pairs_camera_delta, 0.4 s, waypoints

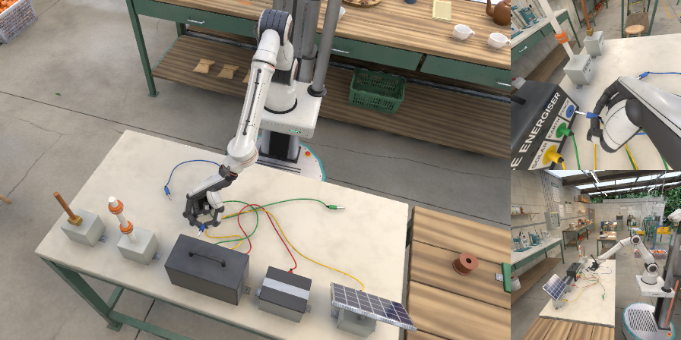R -171 194 1208, 0 99 12, -94 -4 34, 0, tips 25 51 154, 27 80 156, 9 64 89, -14 61 80, -31 59 72. Base. Camera 1985, 3 -61 -79

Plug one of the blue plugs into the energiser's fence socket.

position x=-1 y=+3 z=-1 rotation rx=-0.4 ry=-0.1 rz=+0.2 thumb thumb_x=+2 thumb_y=+6 thumb_z=-3 index index_x=+0 index_y=-6 index_z=-3 middle middle_x=+0 middle_y=+0 middle_z=-1 ring ring_x=+0 ring_y=+0 ring_z=+0 little little_x=+1 little_y=+0 little_z=+0 | base forward=+0 left=+0 turn_left=+0.0
